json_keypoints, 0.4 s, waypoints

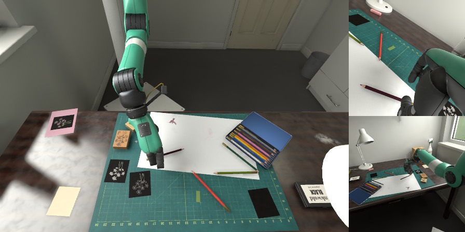R 595 -370 791, 7 11 -99, 85 -53 0, 20, tips 24 30 134, 25 86 135, 9 54 93. Camera 824 -549 1341, -43 48 -76, 72 69 3
{"arm": {"points": [586.4, -384.1, 909.7, 578.2, -359.8, 790.8, 611.9, -380.9, 790.8], "thumb": [24.1, 30.2, 133.6], "index": [25.2, 86.4, 135.2], "middle": [8.6, 54.3, 92.7]}}

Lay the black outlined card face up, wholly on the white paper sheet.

{"arm": {"points": [605.2, -391.2, 956.9, 591.3, -368.6, 837.3, 629.4, -401.0, 837.2], "thumb": [24.1, 23.3, 135.0], "index": [24.7, 93.2, 136.2], "middle": [8.6, 54.4, 92.4]}}
